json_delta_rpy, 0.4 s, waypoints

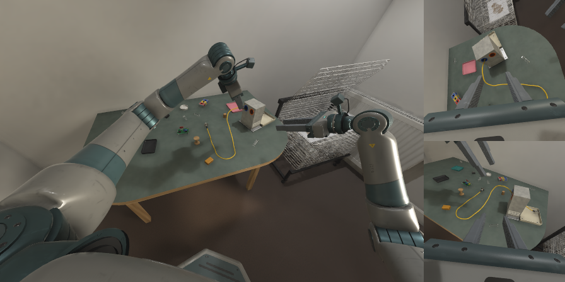R 688 -119 204, 43 72 -54, 86 -52 0, 46. L 755 93 246, 55 -21 -81, -75 -56 -36, 60. Base. Camera 134 24 594, 67 22 -71, 30 -95 0

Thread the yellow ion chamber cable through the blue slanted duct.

{"done": true}
